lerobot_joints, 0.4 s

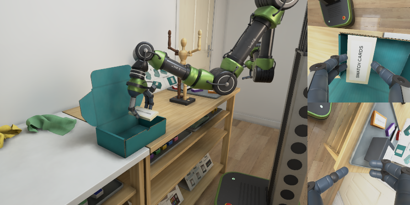R joints 79 -14 133 -2 -113 -100, 213 -468 99, 59 14 -79, 73 32 60, 42, tips 0 -30 129, 12 29 131, -12 29 130. L joints 32 24 93 -18 -99 -140, 519 499 121, -5 -25 -97, 21 94 -26, 53, tips 0 36 145, 12 -33 147, -12 -33 146. Torso joints 638. Base. Camera 126 1216 436, 41 -85 -32, -90 -43 -1
{"right_j1.pos": 78.9, "right_j2.pos": -14.4, "right_j3.pos": 133.1, "right_j4.pos": -2.0, "right_j5.pos": -113.4, "right_j6.pos": -99.6, "right_grip.pos": 33, "right_thumb_x.pos": 0.0, "right_thumb_y.pos": -30.1, "right_thumb_z.pos": 129.2, "right_index_x.pos": 11.5, "right_index_y.pos": 29.3, "right_index_z.pos": 130.6, "right_middle_x.pos": -11.5, "right_middle_y.pos": 29.1, "right_middle_z.pos": 130.4, "left_j1.pos": 31.6, "left_j2.pos": 24.1, "left_j3.pos": 93.0, "left_j4.pos": -18.0, "left_j5.pos": -98.6, "left_j6.pos": -139.6, "left_grip.pos": 42, "left_thumb_x.pos": 0.0, "left_thumb_y.pos": 36.2, "left_thumb_z.pos": 145.1, "left_index_x.pos": 11.5, "left_index_y.pos": -33.2, "left_index_z.pos": 146.7, "left_middle_x.pos": -11.5, "left_middle_y.pos": -33.5, "left_middle_z.pos": 146.2, "t1.pos": 638.3, "forward.pos": 0.0, "left.pos": 0.0, "turn_left.pos": 0.0}

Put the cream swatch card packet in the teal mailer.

{"right_j1.pos": 78.9, "right_j2.pos": -14.4, "right_j3.pos": 133.0, "right_j4.pos": -1.9, "right_j5.pos": -113.4, "right_j6.pos": -99.6, "right_grip.pos": 33, "right_thumb_x.pos": 0.0, "right_thumb_y.pos": -30.1, "right_thumb_z.pos": 129.1, "right_index_x.pos": 11.5, "right_index_y.pos": 30.1, "right_index_z.pos": 130.8, "right_middle_x.pos": -11.5, "right_middle_y.pos": 29.0, "right_middle_z.pos": 130.4, "left_j1.pos": 28.3, "left_j2.pos": 21.1, "left_j3.pos": 92.0, "left_j4.pos": -23.1, "left_j5.pos": -90.9, "left_j6.pos": -136.1, "left_grip.pos": 30, "left_thumb_x.pos": 0.0, "left_thumb_y.pos": 19.2, "left_thumb_z.pos": 141.8, "left_index_x.pos": 11.5, "left_index_y.pos": -19.4, "left_index_z.pos": 143.8, "left_middle_x.pos": -11.5, "left_middle_y.pos": -21.4, "left_middle_z.pos": 143.8, "t1.pos": 638.2, "forward.pos": 0.0, "left.pos": 0.0, "turn_left.pos": 0.0}
